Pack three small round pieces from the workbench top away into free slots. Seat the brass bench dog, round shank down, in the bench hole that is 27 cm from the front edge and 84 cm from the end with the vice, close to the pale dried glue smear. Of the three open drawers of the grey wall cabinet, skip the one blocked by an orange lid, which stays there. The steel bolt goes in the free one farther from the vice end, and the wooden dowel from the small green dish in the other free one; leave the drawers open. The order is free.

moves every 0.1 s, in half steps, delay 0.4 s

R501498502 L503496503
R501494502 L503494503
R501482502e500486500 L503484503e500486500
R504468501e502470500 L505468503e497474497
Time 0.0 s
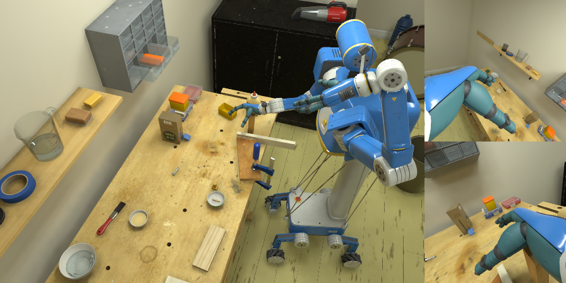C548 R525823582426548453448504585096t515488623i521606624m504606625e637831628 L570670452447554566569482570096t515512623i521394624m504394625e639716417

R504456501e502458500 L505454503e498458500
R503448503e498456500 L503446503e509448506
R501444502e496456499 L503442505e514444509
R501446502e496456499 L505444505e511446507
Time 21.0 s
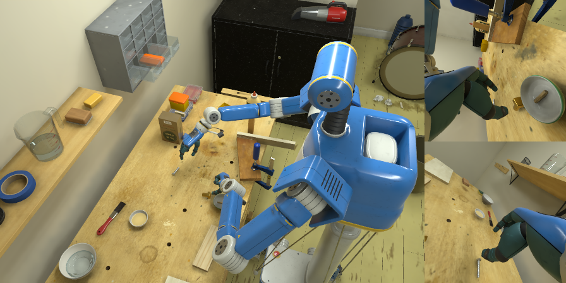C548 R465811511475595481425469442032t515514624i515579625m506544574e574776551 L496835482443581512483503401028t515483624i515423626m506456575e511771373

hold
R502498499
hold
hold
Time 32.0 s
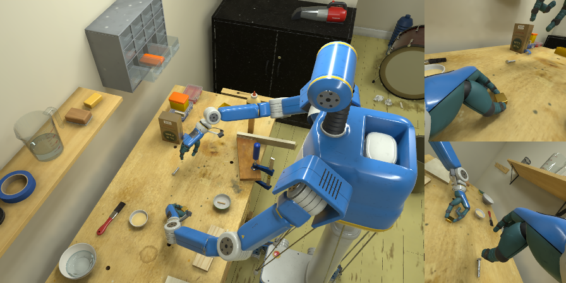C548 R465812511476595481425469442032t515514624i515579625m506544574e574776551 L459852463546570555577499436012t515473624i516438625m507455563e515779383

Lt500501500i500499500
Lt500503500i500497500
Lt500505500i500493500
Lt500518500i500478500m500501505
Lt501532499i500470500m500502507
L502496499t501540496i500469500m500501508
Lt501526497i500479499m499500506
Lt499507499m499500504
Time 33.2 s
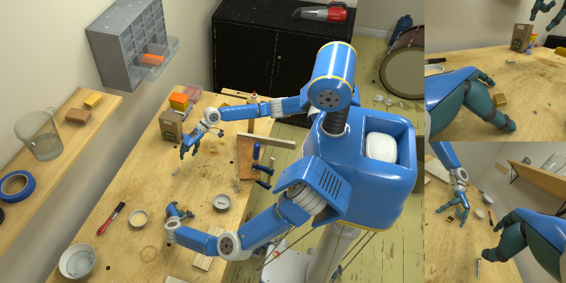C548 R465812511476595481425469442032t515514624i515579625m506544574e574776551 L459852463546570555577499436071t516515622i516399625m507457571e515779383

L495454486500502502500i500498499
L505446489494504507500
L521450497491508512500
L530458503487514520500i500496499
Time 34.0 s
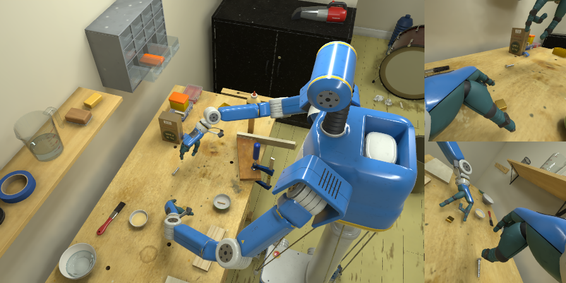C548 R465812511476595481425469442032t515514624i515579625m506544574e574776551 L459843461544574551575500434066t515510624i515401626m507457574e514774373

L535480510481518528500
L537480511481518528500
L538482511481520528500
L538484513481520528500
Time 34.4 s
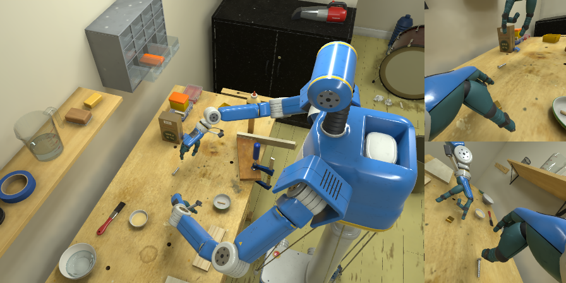C548 R465812511476595481425469442032t515514624i515579625m506544574e574776551 L465839462536586537567504426068t515510624i515397625m507457574e510767366

L538486513479520530500
L536486513479518530500
L537488511481518530500
L538492511481518528500
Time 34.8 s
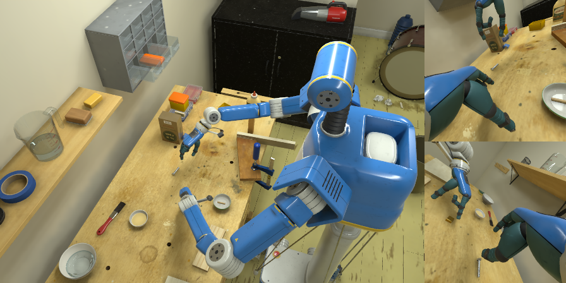C548 R465812511476595481425469442032t515514624i515579625m506544574e574776551 L472835464519596519553506416068t515510624i515397625m507457574e506759364

L542494512481518530500
L548496513481508530500
L556498517481498530500
L559502518482488531500
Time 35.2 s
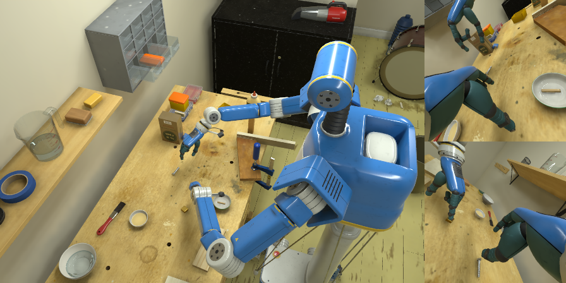C548 R465812511476595481425469442032t515514624i515579625m506544574e574776551 L478833466499600503540504409068t515510624i515397625m507457574e507761365

L561506519484482531500
L561510519484478531500
L559514518484478531500e535556568
L557516518484478531500
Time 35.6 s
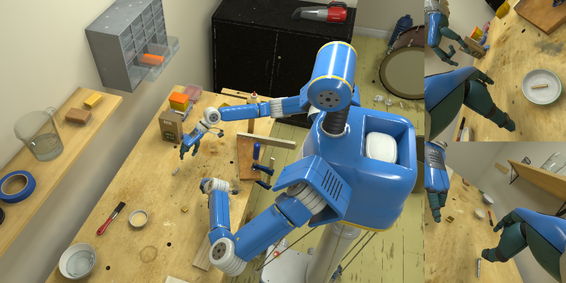C548 R465812511476595481425469442032t515514624i515579625m506544574e574776551 L487833469478597490534498406068t515510624i515397625m507457574e510767369

L556514515485480529500
L550512514488484526500
L537510511489488520500
L519504505493492511500
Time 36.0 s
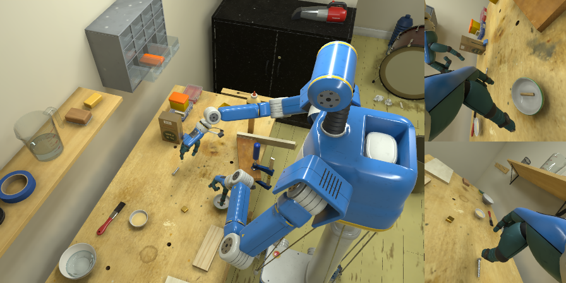C548 R465812511476595481425469442032t515514624i515579625m506544574e574776551 L499835472460588475548497412068t515510624i515397625m507457574e517780380

L508500500
hold
hold
hold
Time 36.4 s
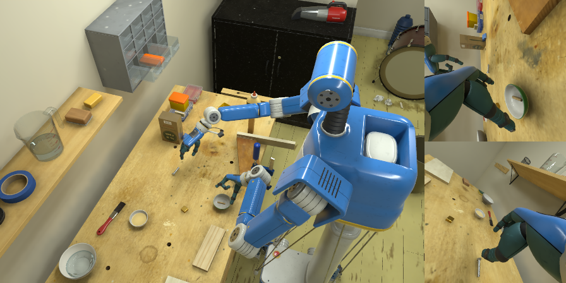C548 R465812511476595481425469442032t515514624i515579625m506544574e574776551 L508837475448577462559499419068t515510624i515397625m507457574e525788393

hold
hold
L501498496
hold
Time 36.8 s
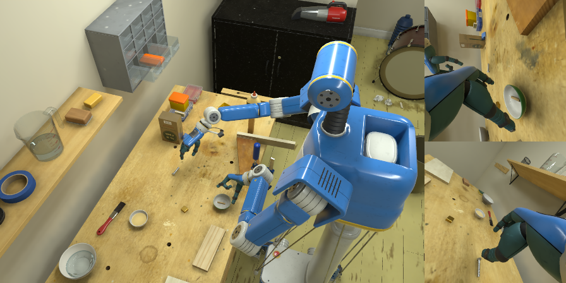C548 R465812511476595481425469442032t515514624i515579625m506544574e574776551 L509837475448576460560499420068t515510624i515397625m507457574e526789394

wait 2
Rt500499500i500502500
Rt500493501i500509501
Rt500484501i500518500 L500498498
Rt500478500i500522499
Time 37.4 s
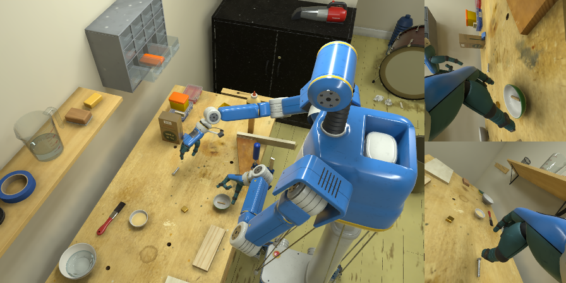C548 R465812511476595481425469442032t515514624i515579625m506544574e574776551 L509838475448576460560499420068t515510624i515397625m507457574e526789394

Rt500480498i500517498
Ri500510498
Ri500503499
hold
Rt500501500i500499500
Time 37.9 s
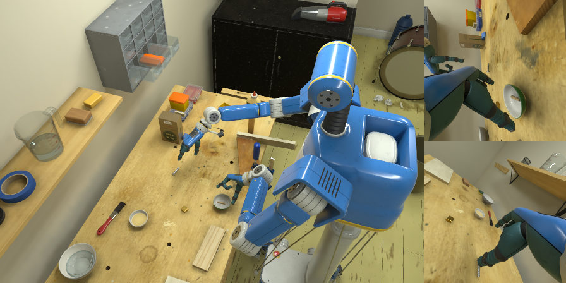C548 R465812511476595481425469442061t515496625i515600625m506544574e574776551 L509838475448576460560499420068t515510624i515397625m507457574e526789394

Rt500513502i500488502 L499508496
Rt500516500i500483498 L494522492
Rt500515498i500485496 L490534489
Rt500511492i500487487 L489538487
Rt501512485i501488485 L489536487
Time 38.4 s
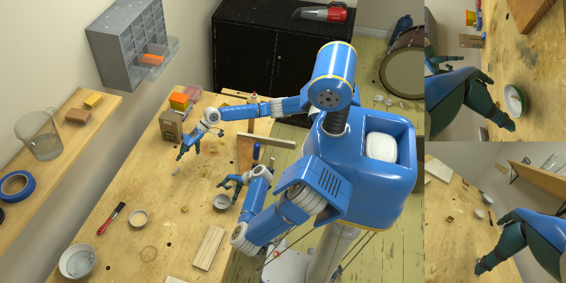C548 R465812511476595481425469442071t515488623i515605624m506544574e574776551 L509838475448576460560499420068t515510624i515397625m507457574e526789394

Rt501510485i501490488 L490530489e497498495
Rt501511489i501490494 L496518493
Rt501511495i501491498
Rt501509498i501495499
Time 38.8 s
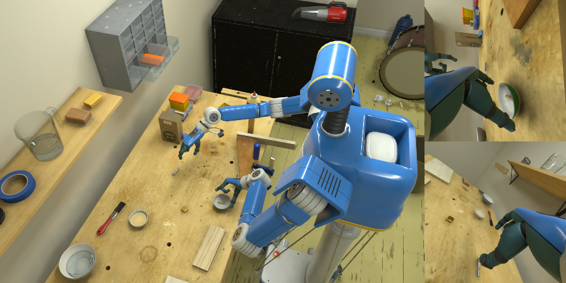C548 R465812511476595481425469442046t515505623i515587622m506544574e574776551 L507843473448576460560499420068t515510624i515397625m507457574e527789393

Rt501509500i501495500
Rt500505500i500498500
Rt499499499i500495498m500500499 L500498498
Rt500499500i500497500m500500501
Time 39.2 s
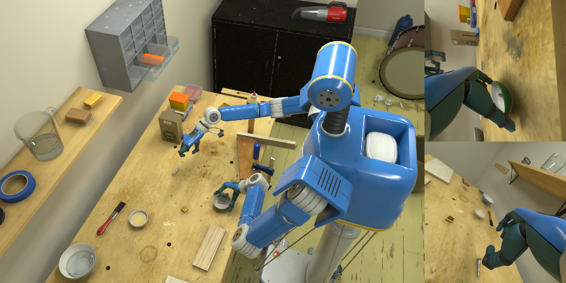C548 R465812511476595481425469442023t517520607i517571608m506544574e574776551 L505849472448576460560499420068t515510624i515397625m507457574e527789392

Rt500501500
R501496496m500500501
Rt501504499i501496499m500500499
Rt501510496i502489496m500500497
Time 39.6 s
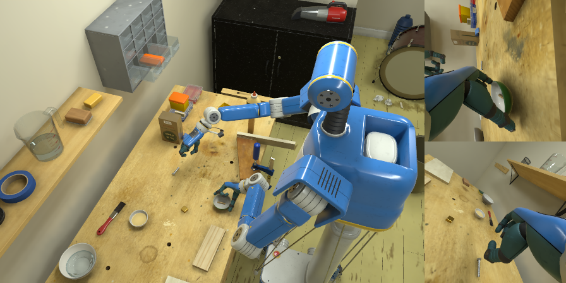C548 R465812511476595481425469442013t517527606i517567607m506544574e574776551 L505849472448576460560499420068t515510624i515397625m507457574e527789392

Rt500502499i500498499m500500499
Rt500498501i499504501m500500501
Lt500494501i500505501
hold
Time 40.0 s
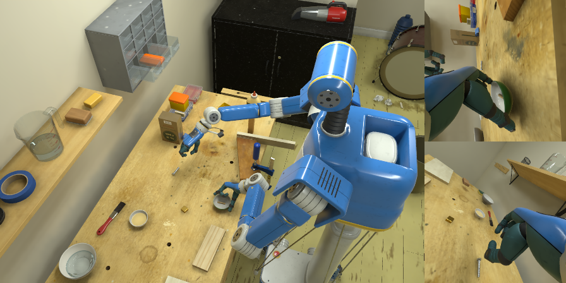C548 R465812511476595481425469442010t517528606i518564607m506543574e574776551 L505849472448576460560499420068t515510624i515397625m507457574e527789392

Ri500501501 Lt500494500i500505500
Lt500496500i500504500
Lt500497500i500504500
Lt500496500i500505500
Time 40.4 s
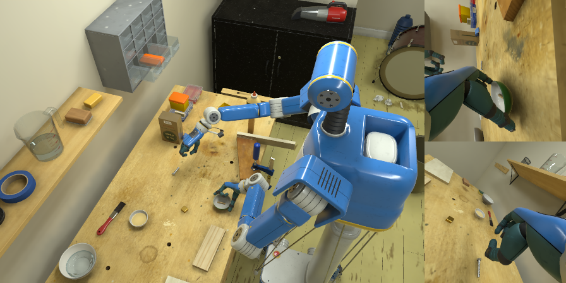C548 R465812511476595481425469442008t518530606i518564607m506543574e574776551 L505849472448576460560499420066t515509624i515398625m507457574e527789392

Lt500496500
Lt500501500i500501500
Lt499495501i500505501m500500499
R502496499 Lt500489501i501511501m500500497
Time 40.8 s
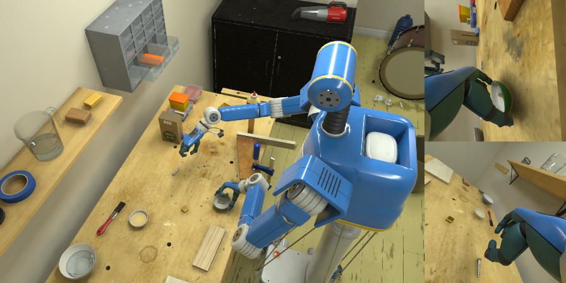C548 R465812511476595481425469442010t518529606i518565608m506543574e574776551 L505849472448576460560499420056t515502625i515405626m507457574e527789392

Lt500483501i501516501
Lm500500497
Lt500484500i500516500m500500497
Lm500500497
Lt501485500m500500497
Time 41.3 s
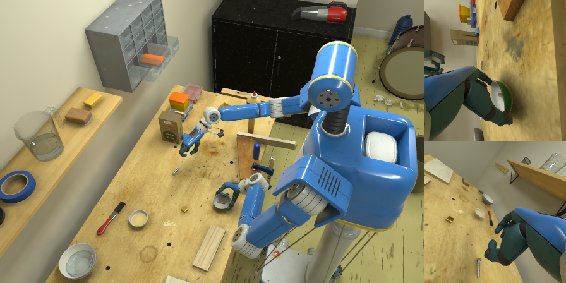C548 R465812511476595481425469442010t518529606i518565608m506543574e574776551 L505849472448576460560499420052t515500625i515408626m507457572e527789392

Lm500500497
hold
Lm500500497
hold
hold
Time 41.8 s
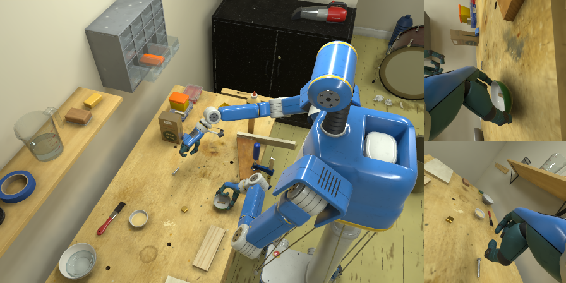C548 R465812511476595481425469442010t518529606i518565608m506543574e574776551 L505849472448576460560499420050t515498625i515410626m507457568e527789392

L502494500503500497500t499486501m500499498
L502488500508500492500
L498482501514500483500
L491480502518500475500
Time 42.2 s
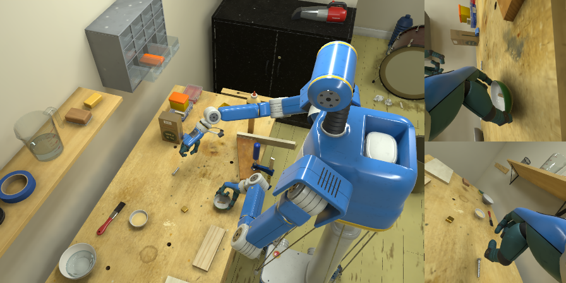C548 R465812511476595481425469442010t518529606i518565608m506543574e574776551 L505849472448576460560499420049t516498625i515410626m507456565e527789392

L486480509521500470500
L482484514524500469500
L479486520524500469500
L476490523523500471500e477480484
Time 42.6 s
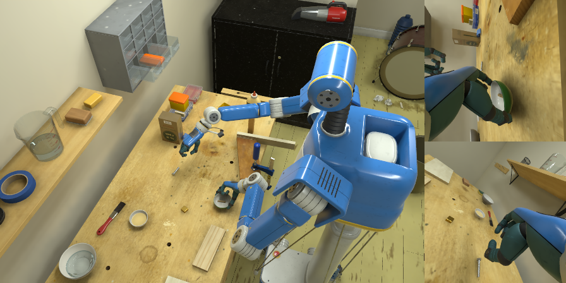C548 R465812511476595481425469442010t518529606i518565608m506543574e574776551 L505848472451579463560500420050t516498625i515410626m507456563e526788390

L474492525523500471500
L471492528524500469500
L470492530524500469500
L470492532524500469500
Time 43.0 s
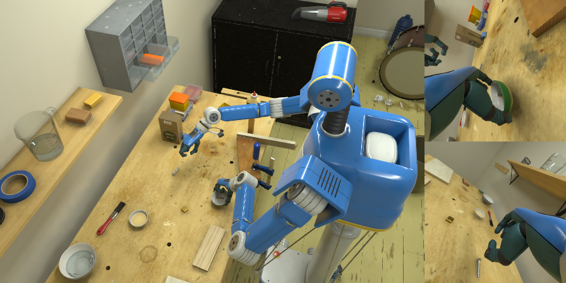C548 R465812511476595481425469442010t518529606i518565608m506543574e574776551 L502845476472594478560499420050t515497625i515410626m507455563e523785384

L470494530523500471500
L470492532523500471500
L470492530524500469500
L472494530524500469500
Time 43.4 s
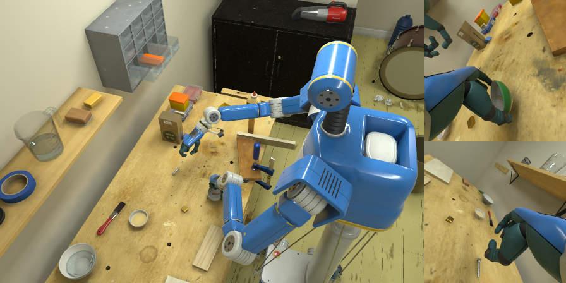C548 R465812511476595481425469442010t518529606i518565608m506543574e574776551 L497844483494600494559499420050t515497625i515410626m507455563e518782383

L473496527524500469500
L478496524524500469500
L479496520524498469500
L482496516524498469500
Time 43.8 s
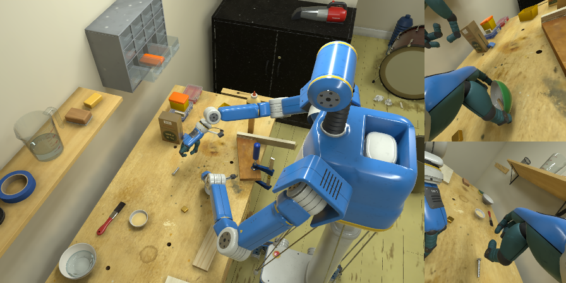C548 R465812511476595481425469442010t518529606i518565608m506543574e574776551 L492844490516598511559499419050t515497625i515410626m507455563e514778385

L485496511524498469500
L490496506524500469500
L496498499523500471500t502486500
L499496498523500471500
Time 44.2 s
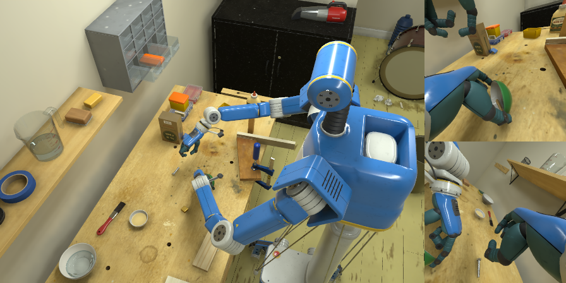C548 R465812511476595481425469442010t518529606i518565608m506543574e574776551 L487843496537589526559499419050t515497625i515410626m507455563e510774389

L499498496524500469500
L499500496524500469500
L501502496522500474500
L502500499517500479500
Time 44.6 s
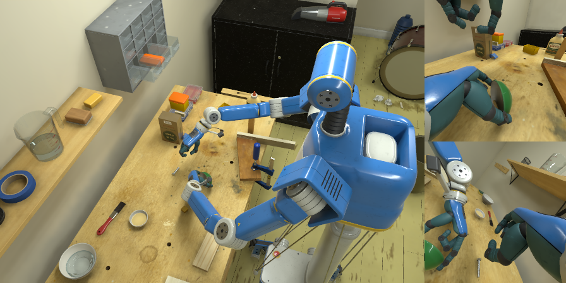C548 R465812511476595481425469442010t518529606i518565608m506543574e574776551 L485843498553575538559499420050t514497625i515410626m507455563e513779394

L502498499509500486500
hold
hold
hold
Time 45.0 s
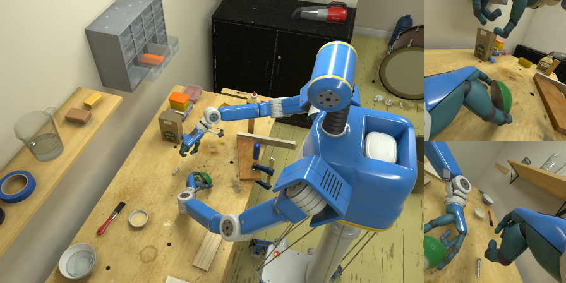C548 R465812511476595481425469442010t518529606i518565608m506543574e574776551 L484843498569552551559500420050t515498624i515410625m507455563e518782403

hold
hold
L500496498497500505500
L502494499491500512500
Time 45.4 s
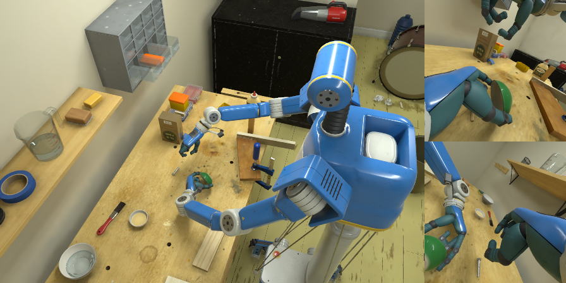C548 R465812511476595481425469442010t518529606i518565608m506543574e574776551 L485843498572545553559499420051t515498624i515410625m507455563e518782407

L504492499485500521500
L506490501481500528500e483490451
L506490501478500532500
L506492499477500529500
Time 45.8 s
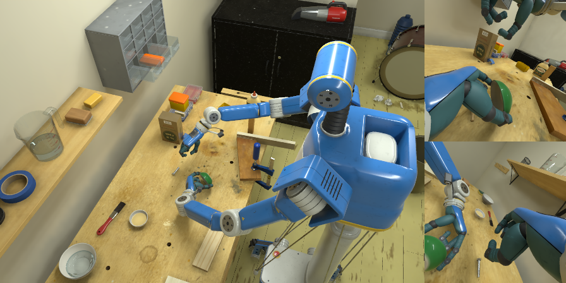C548 R465812511476595481425469442010t518529606i518565608m506543574e574776551 L484843498571547552559499420051t515499624i515410625m507455563e518782406

L508494500477500529500
L509496498479500530500
L512496494478500532500
L515496489477500529500
